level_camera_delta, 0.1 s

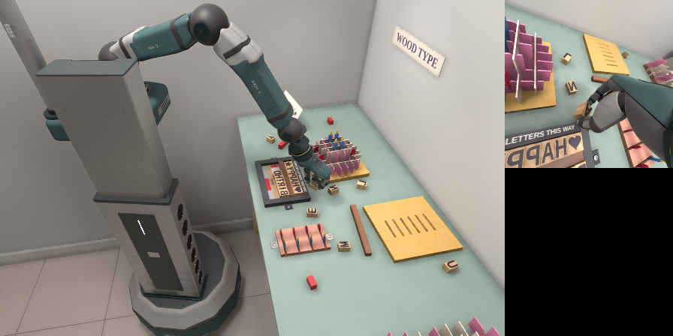R 168 760 774, -8 97 21, 84 18 -52, 15, tips 15 26 124, 15 67 125, 7 45 63. Base. Camera 824, -4 66 75, 100 5 0

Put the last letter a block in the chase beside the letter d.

R495498507507513503485t501518495i503482495m500500500 B500500500
